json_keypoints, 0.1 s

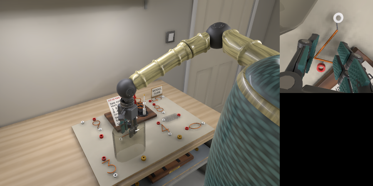R 581 216 47, 0 1 -100, 82 57 0, 40. Base. Camera -105 398 648, 82 -29 -49, -34 -94 -2
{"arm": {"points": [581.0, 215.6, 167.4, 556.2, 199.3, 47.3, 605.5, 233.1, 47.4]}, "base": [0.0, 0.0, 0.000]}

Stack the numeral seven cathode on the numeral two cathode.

{"arm": {"points": [599.8, 203.4, 210.8, 580.1, 186.3, 90.7, 619.1, 221.8, 90.8]}, "base": [-0.1, 0.0, 0.000]}
